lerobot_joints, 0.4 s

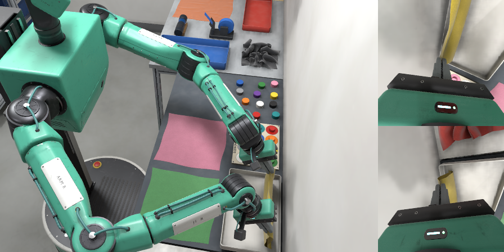R joints 77 46 -81 83 62 -64 -49, 775 -322 113, 51 0 -86, -86 -1 -51, 2. L joints 75 -5 -74 57 41 -80 -29, 772 -113 116, 52 0 -86, -86 0 -52, 2. Torso joints 606. Base. Camera 637 -817 1092, -13 65 -75, 98 19 0
{"right_j1.pos": 77.5, "right_j2.pos": 46.2, "right_j3.pos": -80.9, "right_j4.pos": 83.4, "right_j5.pos": 61.6, "right_j6.pos": -64.4, "right_j7.pos": -49.1, "right_grip.pos": 2, "left_j1.pos": 75.0, "left_j2.pos": -5.0, "left_j3.pos": -74.3, "left_j4.pos": 57.3, "left_j5.pos": 41.2, "left_j6.pos": -79.8, "left_j7.pos": -29.4, "left_grip.pos": 2, "t1.pos": 605.6, "forward.pos": 0.0, "left.pos": 0.0, "turn_left.pos": 0.0}

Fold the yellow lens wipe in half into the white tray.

{"right_j1.pos": 75.2, "right_j2.pos": 48.9, "right_j3.pos": -81.4, "right_j4.pos": 88.6, "right_j5.pos": 57.9, "right_j6.pos": -62.8, "right_j7.pos": -45.2, "right_grip.pos": 0, "left_j1.pos": 73.3, "left_j2.pos": -2.7, "left_j3.pos": -76.9, "left_j4.pos": 63.4, "left_j5.pos": 39.5, "left_j6.pos": -79.9, "left_j7.pos": -24.7, "left_grip.pos": 0, "t1.pos": 605.1, "forward.pos": 0.1, "left.pos": 0.1, "turn_left.pos": 0.0}
